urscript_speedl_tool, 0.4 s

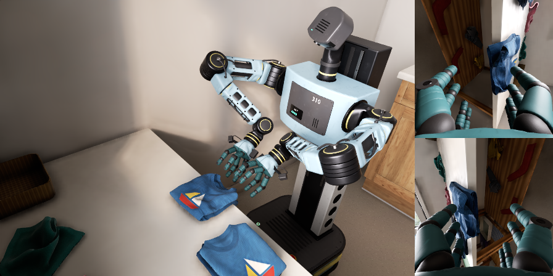R 96 752 893, -61 53 -59, 38 85 37, 90, tips 19 -53 131, 19 52 131, -19 53 131, -19 -53 131. L 153 752 821, -75 53 -40, -47 -85 -25, 90, tips 18 53 131, 19 -53 131, -19 -53 131, -19 53 131. Base. Camera 759, 1 56 83, 100 -3 0

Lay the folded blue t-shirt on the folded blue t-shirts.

speedl(in_tool([0.000, -0.028, 0.042, 0.00, 0.00, 0.00]), a=5) # right
rq_move(74) # right
set_thumb([0.000, 0.013, 0.003]) # right
set_index([0.000, -0.019, 0.003]) # right
set_middle([0.000, -0.018, 0.003]) # right
set_ring([0.000, 0.017, 0.004]) # right
speedl(in_tool([0.012, 0.022, 0.046, -0.01, -0.01, 0.03]), a=5) # left
rq_move(54) # left
set_thumb([0.000, 0.000, 0.000]) # left
set_index([0.000, 0.003, 0.000]) # left
set_middle([0.000, 0.003, 0.000]) # left
set_ring([0.000, -0.004, 0.000]) # left
set_base([0.000, 0.000, 0.000])
